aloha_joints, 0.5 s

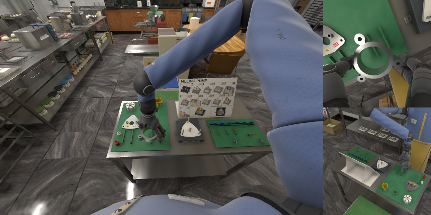R joints 109 11 -117 129 -60 0 -33, 501 47 108, 1 0 -100, -54 -84 -1, 113, tips 0 -70 177, 15 66 178, -15 65 179. Torso joints 787. Base. Camera 138 -5 722, 68 -2 -73, -3 -100 0
[1.906, 0.186, -2.047, 2.249, -1.055, 0.002, -0.583, 0.74, 0.000, -0.070, 0.177, 0.015, 0.066, 0.178, -0.015, 0.065, 0.179, 0.787, 0.000, 0.000, 0.000]

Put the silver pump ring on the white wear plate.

[1.993, 0.420, -2.102, 2.338, -1.064, 0.037, -0.764, 0.64, 0.000, -0.038, 0.176, 0.015, 0.040, 0.177, -0.015, 0.041, 0.178, 0.787, 0.000, 0.000, 0.000]
